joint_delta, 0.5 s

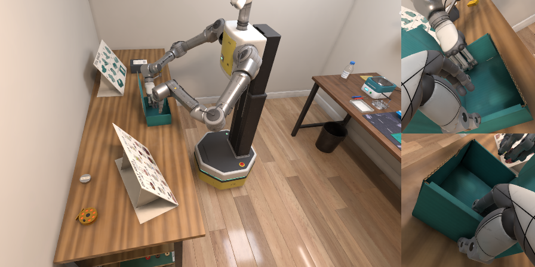R joints 42 39 -52 96 80 -62 -40, 595 -93 28, 0 1 -100, 1 100 1, 15, tips 17 38 132, 24 69 134, 6 70 133, -11 69 130. L joints 43 48 -50 113 75 -61 -19, 577 106 121, 2 -3 -100, -18 98 -3, 38, tips 14 -25 134, 25 -79 136, 7 -80 135, -12 -78 131. Torso joints 744. Base. Camera 660 1278 1022, -22 -69 -69, -97 25 6

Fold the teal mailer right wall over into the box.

R499498497496496501500485t502531486i498477492m500489497r500495499 L390391480653059410966499t500501500i500501499m500502500r500500500 B500500500
